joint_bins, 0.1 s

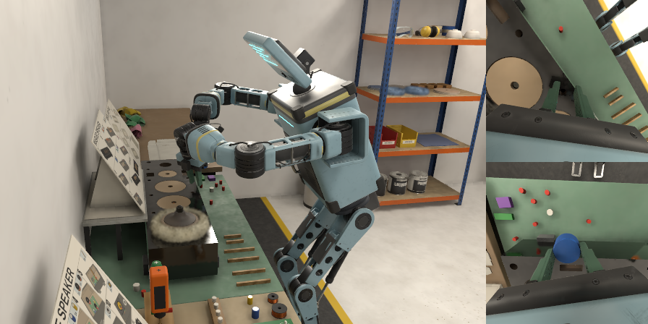R joints 119 45 -97 112 92 -85 51, 463 -197 180, -1 0 -100, -26 96 0, 48. L joints 107 16 -83 79 96 -89 104, 517 22 173, -18 -18 -97, -67 74 -1, 28. Torso joints 424. Base. Camera 731 1609 835, -23 -91 -34, -97 23 3

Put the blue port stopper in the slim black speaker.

128 127 130 112 129 126 113 90 130 120 125 133 121 127 131 65 128 128 128 128
